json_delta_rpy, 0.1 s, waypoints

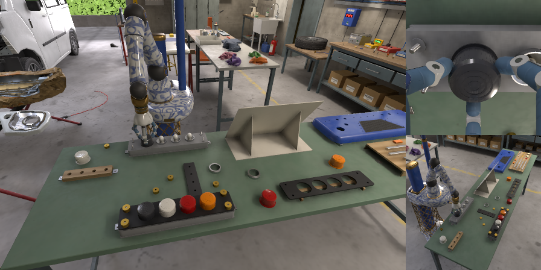R 405 -91 75, 1 -1 -100, 49 87 0, 52, tips 0 -33 146, 30 17 146, -29 17 147. Base. Camera 1321 2 700, -81 17 -57, 20 98 1

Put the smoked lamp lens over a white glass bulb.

{"arm": {"position": {"x": 0.0, "y": -0.3, "z": 0.6}, "rotation": {"roll": -0.2, "pitch": 0.6, "yaw": 0.0}, "grip": 0.45, "thumb": {"thumb_x": 0.0, "thumb_y": -7.9, "thumb_z": 0.1}, "index": {"index_x": 5.8, "index_y": 4.0, "index_z": 0.2}, "middle": {"middle_x": -5.8, "middle_y": 3.1, "middle_z": 0.2}}, "base": {"forward": 0.1, "left": 0.4, "turn_left": 0.0}}
